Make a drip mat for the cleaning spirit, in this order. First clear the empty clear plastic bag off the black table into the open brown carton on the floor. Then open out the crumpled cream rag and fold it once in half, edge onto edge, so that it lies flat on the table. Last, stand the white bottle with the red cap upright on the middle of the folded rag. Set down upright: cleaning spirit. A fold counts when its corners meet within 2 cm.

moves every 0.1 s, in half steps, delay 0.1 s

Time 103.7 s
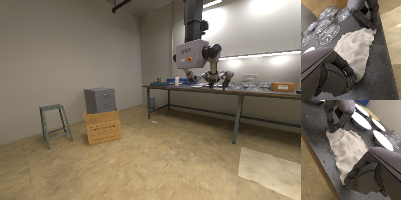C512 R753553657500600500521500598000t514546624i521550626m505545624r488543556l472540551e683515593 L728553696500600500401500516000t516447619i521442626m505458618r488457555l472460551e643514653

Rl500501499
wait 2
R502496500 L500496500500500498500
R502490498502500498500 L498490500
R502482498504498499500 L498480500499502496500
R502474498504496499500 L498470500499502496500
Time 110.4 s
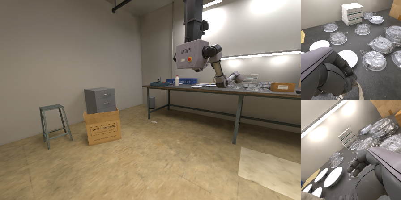C512 R775523649479526594598500522052t515513624i523580625m505580626r489540566l473537559e688525561 L749486699521587455429482432000t515446619i521442626m505458618r488457555l472460551e665482663

hold
hold
hold
hold
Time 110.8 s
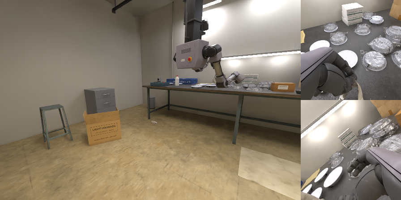C512 R775523649479526594598500522052t515513624i523580625m505580626r489540566l473537559e688525561 L749486699521587455429482432000t515446619i521442626m505458618r488457555l472460551e665482663

hold
hold
hold
hold
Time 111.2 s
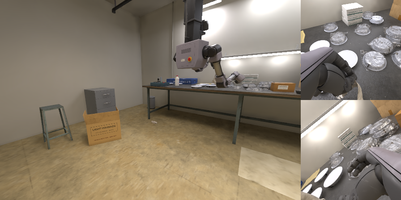C512 R775523649479526594598500522052t515513624i523580625m505580626r489540566l473537559e688525561 L749486699521587455429482432000t515446619i521442626m505458618r488457555l472460551e665482663

hold
hold
hold
hold
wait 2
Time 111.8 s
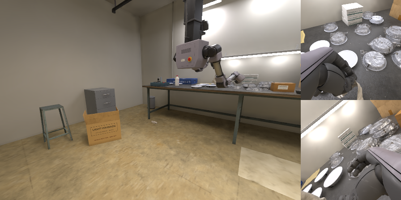C512 R775523649479526594598500522052t515513624i523580625m505580626r489540566l473537559e688525561 L749486699521587455429482432000t515446619i521442626m505458618r488457555l472460551e665482663

hold
hold
hold
hold
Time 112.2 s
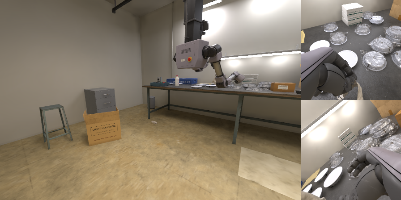C512 R775523649479526594598500522052t515513624i523580625m505580626r489540566l473537559e688525561 L749486699521587455429482432000t515446619i521442626m505458618r488457555l472460551e665482663

hold
hold
hold
hold
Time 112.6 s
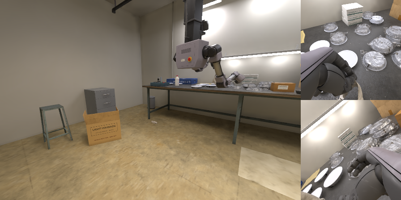C512 R775523649479526594598500522052t515513624i523580625m505580626r489540566l473537559e688525561 L749486699521587455429482432000t515446619i521442626m505458618r488457555l472460551e665482663

hold
hold
hold
hold
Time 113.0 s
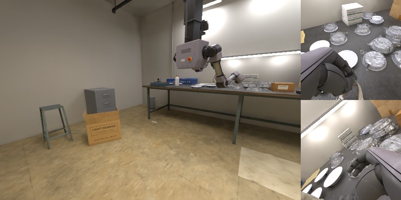C512 R775523649479526594598500522052t515513624i523580625m505580626r489540566l473537559e688525561 L749486699521587455429482432000t515446619i521442626m505458618r488457555l472460551e665482663

hold
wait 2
R500500498498498498500t500501500 L502500498502502498500
R499498494495494493500i500499500m500499500 L506500497504506499500
R499494492491490489500 L511500493506510497500
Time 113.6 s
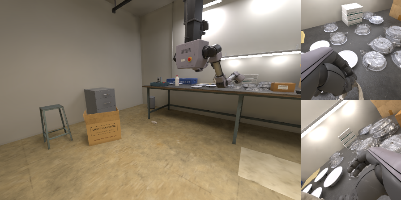C512 R774524649478527594597499523051t515514624i523580625m505580626r489540566l473537559e689525561 L749486699521587456428483432000t515446619i521442626m505458618r488457555l472460551e665482662

R498492488488486484500t500501500i500498500m500498500 L515498492511516495500
R496492485484484482500t500504500 L519498490513520496500
R496490483480480479500t500501500 L521498491515522496500
R496488483479478477500t500503500i500498500m500498500 L524498489517522494500
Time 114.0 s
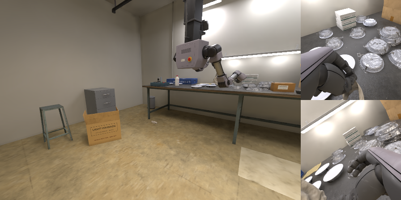C512 R774523646474537589594491532048t515515624i523578625m505578626r489540566l473537559e691524559 L752486697519589459421489439000t515446619i521442626m505458618r488457555l472460551e666480662

R496490483481478477500t500501500i500499500 L524498489517522494500
R494490483481480477500m500499500 L524498489515524494500
R494490485481480477500i500499500m500499500 L524498489515524494500
R494490485479478475500 L524500489517522494500
